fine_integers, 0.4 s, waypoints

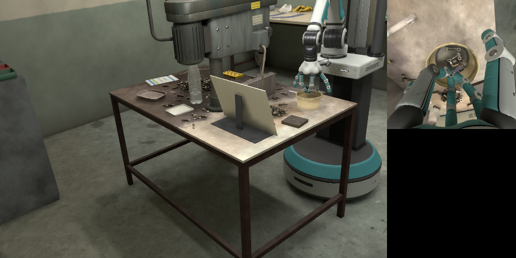R 483 135 97, 0 0 -100, 98 20 0, 6, tips 0 -11 146, 89 -29 145, 5 10 146, -7 9 146, -89 -29 145. Base. Camera 1956 1125 728, -54 -73 -42, -77 63 -9
48330,13468,9723,19828,24343,-14,621,0,-1102,14576,8929,-2868,14474,546,954,14629,-721,870,14633,-8894,-2904,14494,0,0,0

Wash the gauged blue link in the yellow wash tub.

48323,13458,9730,19825,24340,-11,0,-100,179,13800,8898,-2849,14489,-86,-40,13957,18,-125,13916,-8900,-2904,14488,0,4,1
